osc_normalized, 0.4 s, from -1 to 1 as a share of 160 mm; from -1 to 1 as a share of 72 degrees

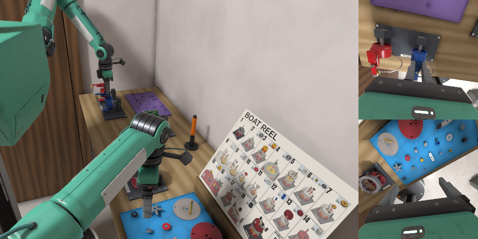R 518 -256 998, 0 0 -100, 0 -100 0, 110. L 269 536 935, 0 0 -100, 36 -93 0, 17. Base. Camera 530 -764 1536, 9 86 -50, 100 -6 8

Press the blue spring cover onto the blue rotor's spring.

[0.000, 0.000, 0.000, 0.000, 0.000, 0.000, -1.00, -0.003, -0.002, -0.013, 0.000, 0.000, 0.000, 1.00, 0.000, 0.000, 0.000]
